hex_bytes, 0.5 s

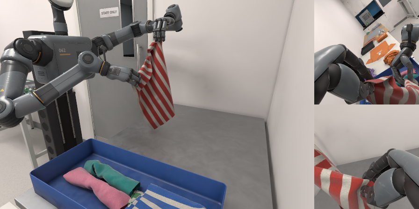R -98 150 807, 51 52 68, 80 -1 -59, 0, tips 18 45 120, 24 58 124, 6 58 123, -13 54 121. L 6 -28 891, -15 92 -35, 37 38 85, 0, tips 17 -40 123, 24 -56 124, 6 -55 124, -13 -51 121. Base. Camera 1260, 0 32 95, 100 0 0

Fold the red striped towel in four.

800800800800800800FFF800800800800800800800800800800800800800800800800800800FF9800800800800800800800800800800800800800800800
